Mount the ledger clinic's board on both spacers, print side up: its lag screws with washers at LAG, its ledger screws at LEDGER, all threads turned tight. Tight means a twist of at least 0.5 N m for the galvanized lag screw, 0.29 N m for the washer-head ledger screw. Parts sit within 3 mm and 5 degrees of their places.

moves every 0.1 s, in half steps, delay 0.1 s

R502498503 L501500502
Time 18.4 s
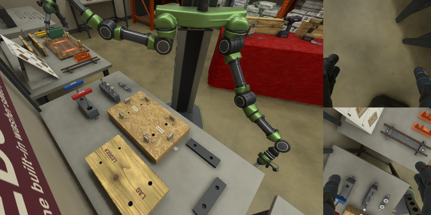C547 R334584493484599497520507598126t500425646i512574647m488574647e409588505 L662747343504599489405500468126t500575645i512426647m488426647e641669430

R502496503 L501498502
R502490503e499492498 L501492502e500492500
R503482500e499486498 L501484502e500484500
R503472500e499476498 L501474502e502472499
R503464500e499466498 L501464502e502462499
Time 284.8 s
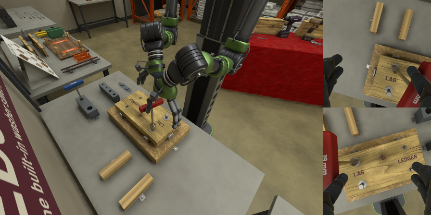C547 R483608375472595489443493582112t500438647i512568647m488568646e508584475 L497608339489595472418507557115t500564648i512432647m488432647e574584403

Rt500492498 Lt500509496
Rt500492498
Rt500493498
Rt500494498 Lt500502499
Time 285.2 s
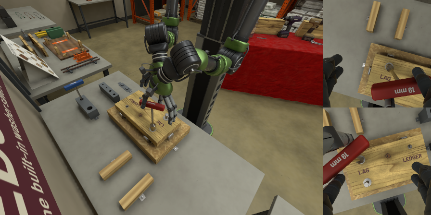C547 R487608372472595489442493581118t500433646i512568647m488568646e508583472 L494608343489595472417507556123t500572644i512432647m488432647e574584404

Lt500501500
Lt500499500
R499496504 L504498501t500499501
R483486522t500498499 L517486483t500498501
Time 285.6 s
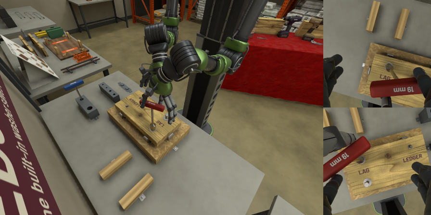C547 R487608372472595489442493581122t500429645i512568647m488568646e508583472 L494608343489595472417507556124t500573644i512432647m488432647e574584404

R463470542t500499499 L539472462t500498501
R443458547t500501500 L558458457t500497501
R429452539t500503501 L574452467
R424460510 L579458495
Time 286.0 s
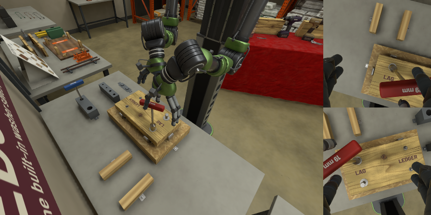C547 R483604376472595488442493581123t500428644i512568647m488568646e507584474 L498605339489595472417506556122t500571645i512432647m488432647e574584402

R427472477 L576472526
R451490436 L552492567
R477510408 L523510598
R497534419 L506534586
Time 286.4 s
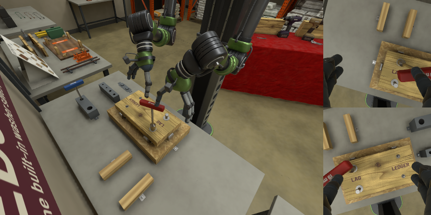C547 R472600374472595488442493581120t500430645i512568647m488568646e503582469 L509600341488595472417506556121t500570645i512432647m488432647e579585406

R501552452 L502552554
R496548499 L507548507
R491532534 L513532473
R494514557 L508512451
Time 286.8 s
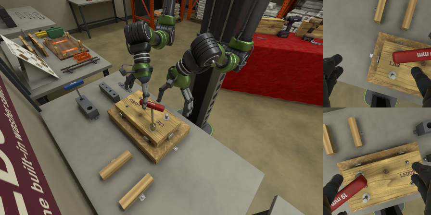C547 R471606364472595489442493581120t500430645i512568647m488568646e502579463 L510606350489595472417507556120t500570645i512432647m488432647e585587414

R504504564 L498502441
R521500564 L479498442
R536500557t500502501 L464498449
R552500542 L448498461t500498500
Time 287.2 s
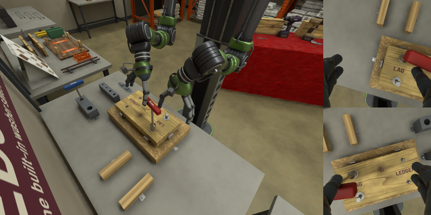C547 R470607373472595488443493582121t500429645i512568647m488568646e503582470 L510608343489595472418506556121t500570645i512432647m488432647e582586409

R562500526t500502501 L439498478
R566500505 L436498498t500501500
R565498489 L438498516
R551498481t500497499 L450498524t500504499
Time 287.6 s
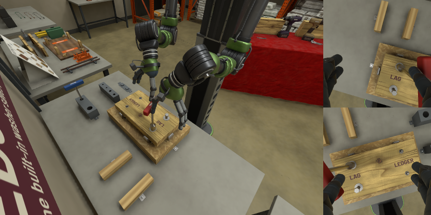C547 R479608378472595488443493582117t500434647i512568647m488568646e507584476 L502608338489595472418507556116t500565646i512432647m488432647e576584403

R540498478t500494498 L464498526t500507498
Rt500490497 L477500522t500511497
Rt500486495 L484500518t500516496
Rt500481494 Lt500521494
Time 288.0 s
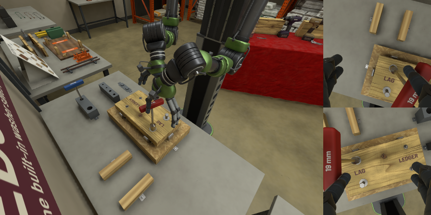C547 R485608375472595489443493582107t500444649i512568647m488568646e508584475 L496607340489595472417507555107t500556649i512432647m488432647e574584403

Rt500478493 Lt500524493
Rt500475492 Lt500527491
Rt500473491 Lt500529490
Rt500472490 Lt500530489
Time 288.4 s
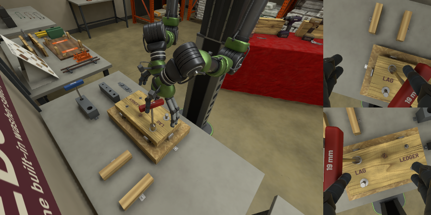C547 R485608375472595489443493582108t500443648i512568647m488568646e508584475 L496607340489595472417506555107t500556649i512432647m488432647e574584403

Rt500470489 Lt500532487
Rt500468488 Lt500532486
Rt500467487 Lt500533485
Rt500465485 Lt500533485
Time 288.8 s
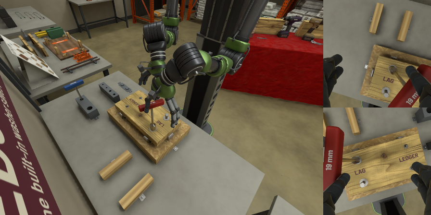C547 R485608375472595489443492582109t500442648i512568647m488568646e508584475 L496608339489595472417507555112t500561648i512432647m488432647e574584403

R510498490t500464484 Lt500533485
Rt500462483 Lt500533484
R510496487t500461482 L487500521
R511496486
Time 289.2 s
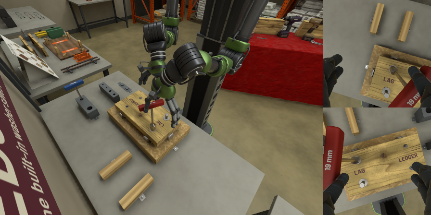C547 R485608376471595490443492582111t500440648i512568647m488568646e508584475 L496608339489595472416507554116t500565647i512432647m488432647e574584403

Rt500461481 L487500524
Lt500532484
hold
hold
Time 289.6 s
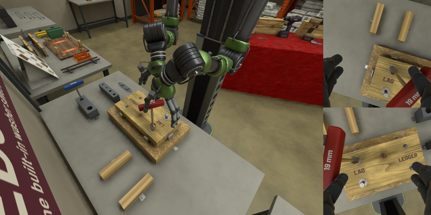C547 R485608376471595490443492582112t500438648i512568647m488568646e508584474 L496608339489595471416507554116t500565647i512432647m488432647e574584403

R503496500t500484493i500495500m500494500 L499498504
R493492515t500501497i500488500m500487500 L511492489
R473474529t500504498i500488500 L533466473t500529484
R456454535t500508499i500488500m500488500 L557438472
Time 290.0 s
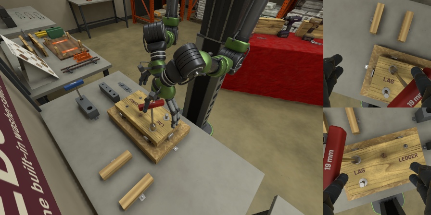C547 R485608376472595489443492582106t500439647i512563647m488562647e508584475 L496608338489595472416507554124t500573645i512432647m488432647e574584403

R460440514494506503500t500511500i500488500m500488500 L586432494497504503500t500510493
R482440481491512506500t500512500i500488500m500488500 L612446517494502503500t500487507
R512454438487518510500t500512500i500488500m500488500 L628470540493502504500t500478512
R535472410484522513500t500512500i500488500m500488500 L637486551491500506500t500478511
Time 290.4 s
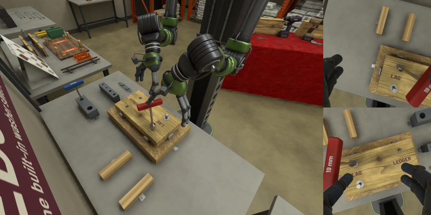C547 R479600378471595487444494583081t500450646i512548647m488547646e507584475 L506599336488595471417506556126t500592634i512432647m488432647e577584402

R548486397483524514500t500512500i500488500m500489500 L639494559491500506500t500486506
R549492399483524514500t500505500i500496500m500496500 L638498561491500506500t500493503
R542496420484520513500t500520495i500484497m500484497 L632498564491500506500
R532496441487514510500t500504500i500497500m500497500 L624498561493500504500
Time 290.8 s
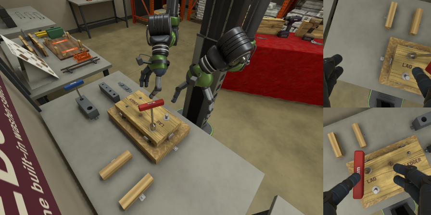C547 R485597363463592485455497589056t500463646i512536647m488536646e509581466 L528598344484593467417506556121t500570645i512432647m488432647e590587417

R519498465t500520495i500484497m500485497 L601498552494500503500
Rt500494502i500504501m500505501 L576498540496500501500
Rm500505501 L546500525
L524500513497498500500
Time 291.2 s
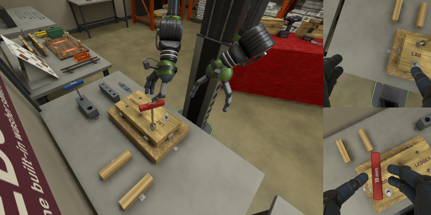C547 R489597356458589482461500592031t500477643i512525645m488525645e511580462 L545598352482591464417506556120t500569646i512432647m488432647e597586433

hold
R500498503t500498500
hold
hold
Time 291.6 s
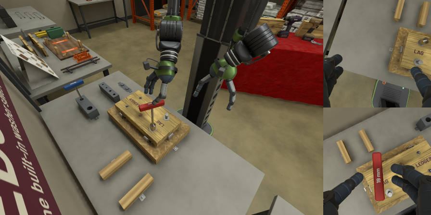C547 R488597355458589482461500592049t500467646i512532646m488533646e511580461 L547598353482591463417506555120t500569646i512432647m488432647e597586436

hold
hold
hold
L499500504
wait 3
R500514503500502500500t500504500i500496500m500496500
R500530503t500505500i500495500m500495500
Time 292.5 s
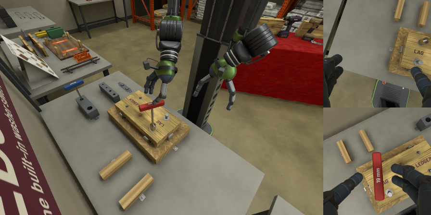C547 R489597355458589482461500592049t500466645i512532646m488533646e511580461 L547598353482591463417506555120t500569646i512432647m488432647e598586437

R500548503t500505500
R500554503500502500500t500505500i500495500m500495500
R501552504t500505499
R501542504t500518495i500487497m500486497
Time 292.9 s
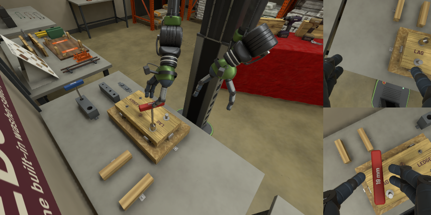C547 R488603355458589483462500592039t500471645i512527646m488528646e511580463 L547598353482591463417506555120t500569646i512432647m488432647e598586437

R501528504t500505499i500497500m500496500
Rt500497501i500501500m500501500
Rt500491503i500505502
Rm500504501
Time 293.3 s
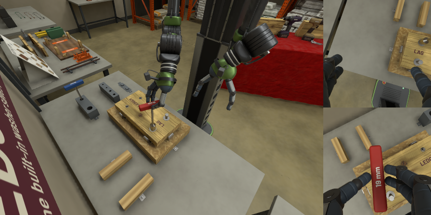C547 R489608355458589483462500592025t500479644i512522646m488521646e511581465 L547598353482591463417506555120t500569646i512432647m488432647e598586437

hold
hold
hold
hold
